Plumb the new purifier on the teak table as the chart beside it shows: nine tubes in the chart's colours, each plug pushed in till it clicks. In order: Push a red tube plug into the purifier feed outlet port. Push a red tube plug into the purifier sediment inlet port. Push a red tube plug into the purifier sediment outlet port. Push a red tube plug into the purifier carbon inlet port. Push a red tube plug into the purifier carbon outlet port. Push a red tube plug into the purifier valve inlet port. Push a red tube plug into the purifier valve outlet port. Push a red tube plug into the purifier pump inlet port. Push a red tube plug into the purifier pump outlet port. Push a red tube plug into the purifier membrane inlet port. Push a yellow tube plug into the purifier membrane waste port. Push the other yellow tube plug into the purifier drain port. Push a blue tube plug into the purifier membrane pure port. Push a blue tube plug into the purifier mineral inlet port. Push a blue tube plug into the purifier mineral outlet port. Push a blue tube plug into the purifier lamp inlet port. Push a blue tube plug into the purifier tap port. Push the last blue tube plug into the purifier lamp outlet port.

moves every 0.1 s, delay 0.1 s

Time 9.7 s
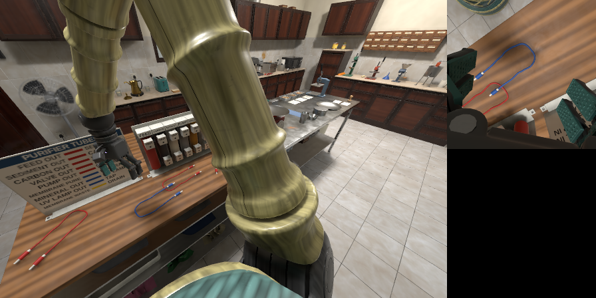C536 R405608359503600490403505525112e478468317 E446536

R519490534504519500500
R518490531504517500500
R516491528504515500500
R515491524503513499500
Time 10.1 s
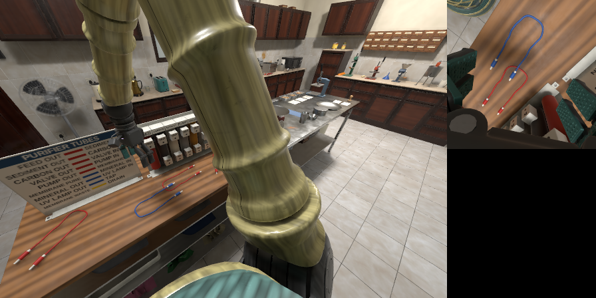C536 R413604374501600495414503552112e479466315 E446536

R514492520503511499500
R512493517503510500500
R510494514502508501500
R508495511501506500500
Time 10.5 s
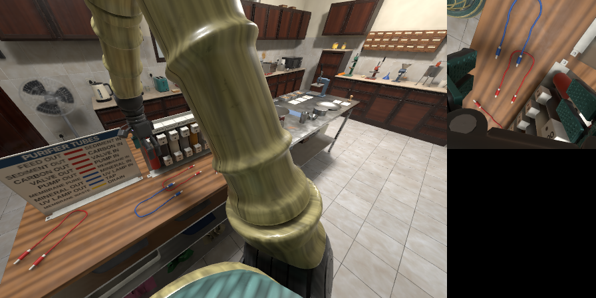C536 R418601382500600498423501564112e479466314 E446536

R506496508501505500500
R503498504501503500500
R501499501
hold
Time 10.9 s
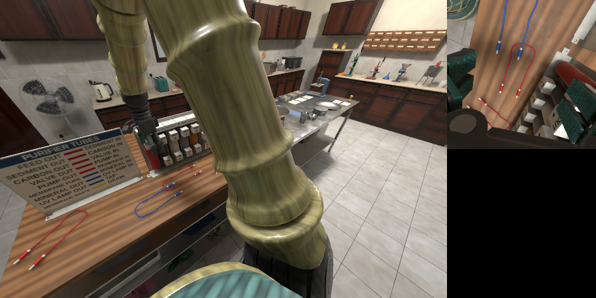C536 R421600386500600500429500570112e480466313 E446536

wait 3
R500499499
hold
R499500499
hold
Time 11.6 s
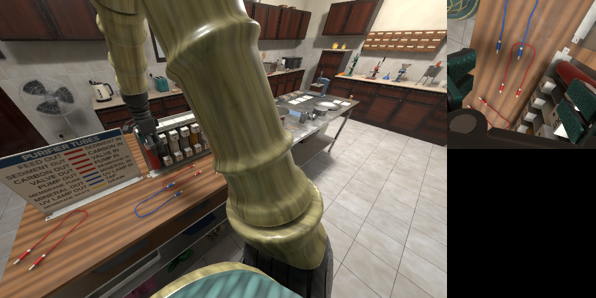C536 R421600386500600500428500570112e480466313 E446536

R500500499
R500499499500500500460
R500507500500500500460e500502506
R500521500500500500460
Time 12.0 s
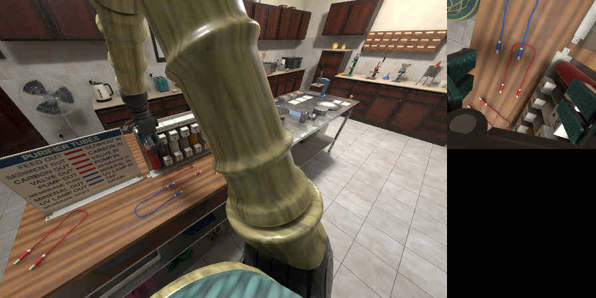C536 R421601386500600500428500570100e479466314 E446536

R500537500500500500460
R500549500500500500460
R500555500500500500470
R500558500
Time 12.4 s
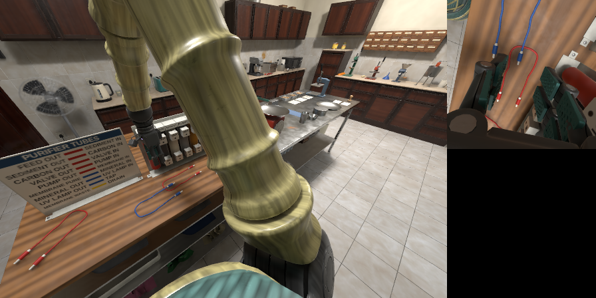C536 R421621386500600500428501570029e471473323 E446536

R500555500
R500549500e483524526
R500539499
R500529499
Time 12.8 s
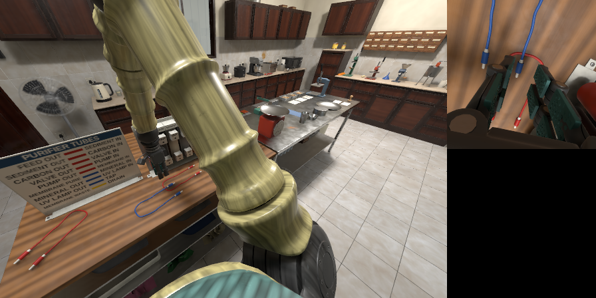C536 R421643386501600499429501570030e462484334 E446536

R500518499
R500507500
hold
hold
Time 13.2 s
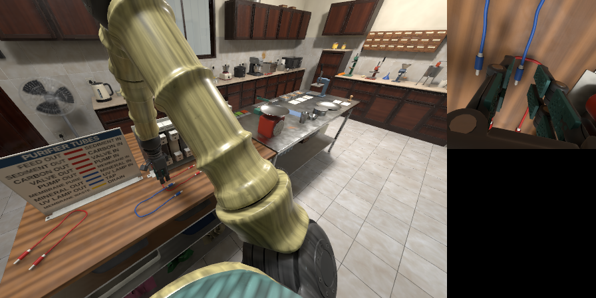C536 R421648386500600500429500570030e460487336 E446536

R500501500500500501496
R501509501496500504500
R502518502493499508500
R503526504491499510500
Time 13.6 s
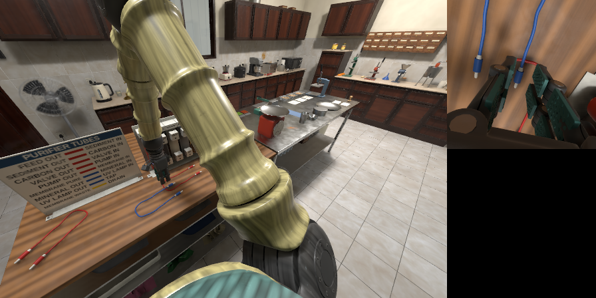C536 R421650386496600496428500570026e463488341 E446536

R501530502491498509500
R499527499494499506500
R498520497
R499510497
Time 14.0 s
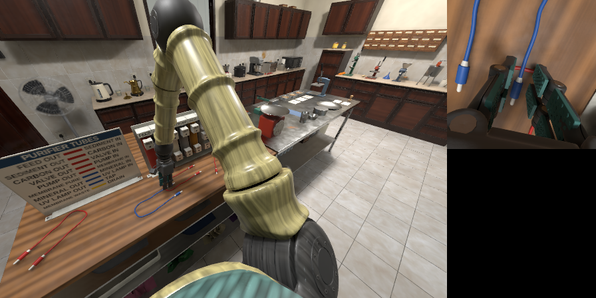C536 R421663386486598485427500569026e474499363 E446536

hold
hold
hold
R500500500500500500474
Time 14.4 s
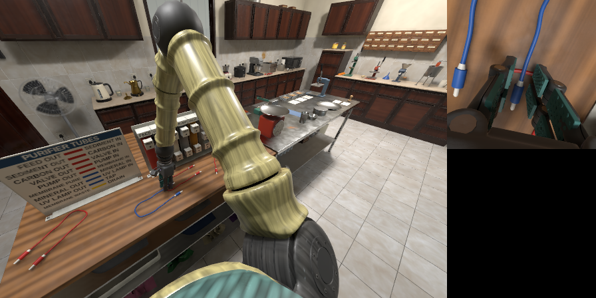C536 R421664386486598485427500569026e474499364 E446536

hold
hold
R499500499
hold
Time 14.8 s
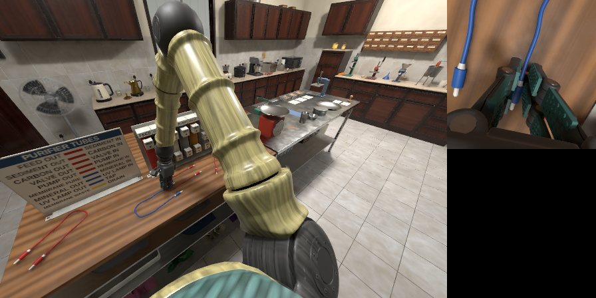C536 R421664386486598485427500569013e474499364 E446536

hold
R500499500
hold
hold
